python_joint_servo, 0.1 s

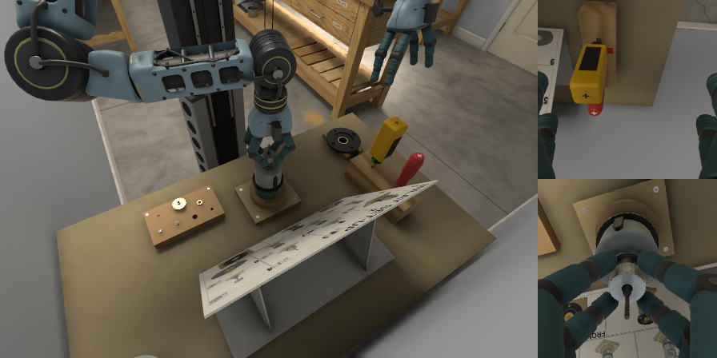R joints 21 38 -57 116 38 -93 -3, 339 -132 999, 0 0 -100, 45 89 0, 14, tips 19 -15 131, 19 15 131, -19 15 131, -19 -15 131. L joints 55 60 -74 128 53 -79 -31, 426 184 1122, 30 -5 -95, 15 99 0, 112, tips 19 66 131, 19 -66 131, -19 -66 131, -19 66 131. Torso joints 945. Base. Camera 631 -408 1442, -43 42 -80, 67 74 2
right.servo_j([0.369, 0.664, -0.997, 2.019, 0.657, -1.630, -0.058])
right.gripper.move(0.014)
right.move_thumb(0.019, -0.015, 0.131)
right.move_index(0.019, 0.015, 0.131)
right.move_middle(-0.019, 0.015, 0.131)
right.move_ring(-0.019, -0.015, 0.131)
left.servo_j([0.967, 1.046, -1.288, 2.230, 0.923, -1.386, -0.548])
left.gripper.move(0.112)
left.move_thumb(0.019, 0.066, 0.131)
left.move_index(0.019, -0.066, 0.131)
left.move_middle(-0.019, -0.066, 0.131)
left.move_ring(-0.019, 0.066, 0.131)
torso.move(0.945)
base.move(0.000, 0.000, 0.000)

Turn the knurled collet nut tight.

right.servo_j([0.484, 0.713, -1.124, 2.017, 0.730, -1.571, -0.609])
right.move_thumb(0.019, -0.015, 0.132)
right.move_index(0.019, 0.016, 0.131)
right.move_middle(-0.019, 0.015, 0.132)
right.move_ring(-0.019, -0.016, 0.131)
